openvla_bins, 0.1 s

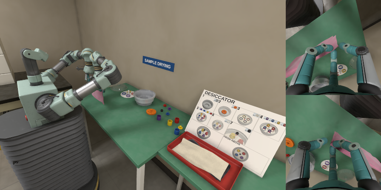R -308 -37 1055, 6 94 34, -65 -22 73, 13, tips 0 -26 146, 8 2 142, -8 2 142. L -452 -116 1205, -12 84 52, -64 -47 61, 12, tips 0 26 147, 11 -3 143, -5 -1 141. Base. Camera 616, 3 -90 -44

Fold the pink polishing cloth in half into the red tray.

128 128 128 128 128 128 0 128 128 128 128 128 128 128 128 128 128 128 128 128 128 128 0 128 128 128 128 128 128 128 128 128 128 125 128
